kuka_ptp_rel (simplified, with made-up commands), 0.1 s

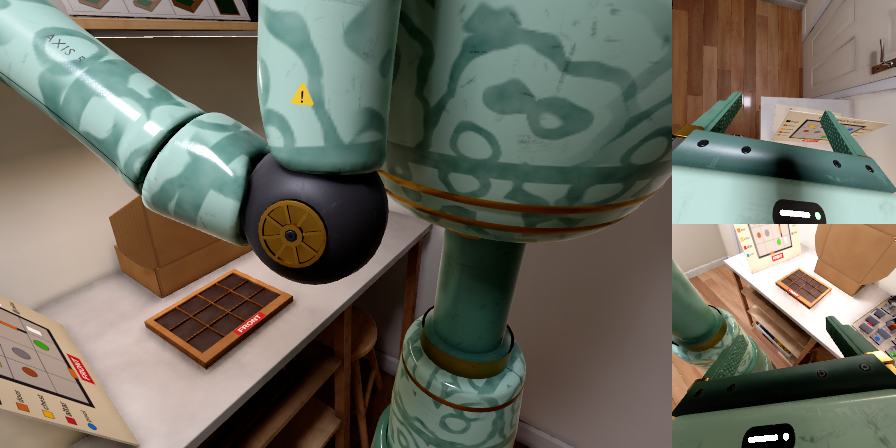R joints -56 -2 19 116 104 -71 75, 113 -198 1154, 55 65 -53, 83 -48 27, 110. L joints -7 4 31 128 25 -122 97, 264 510 1272, 14 55 -82, 99 -5 13, 110. Torso joints 738. Base. Camera -158 430 1411, 62 -64 -45, -72 -70 -1

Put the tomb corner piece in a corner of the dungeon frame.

R: PTP_REL {A1 0.07, A2 0.06, A3 0.00, A4 -0.03, A5 -0.02, A6 0.00, A7 0.10}
L: PTP_REL {A1 0.07, A2 0.00, A3 -0.09, A4 -0.05, A5 -0.06, A6 -0.05, A7 0.05}
SET_base({forward 0.5, left -0.5, turn_left -0.15})
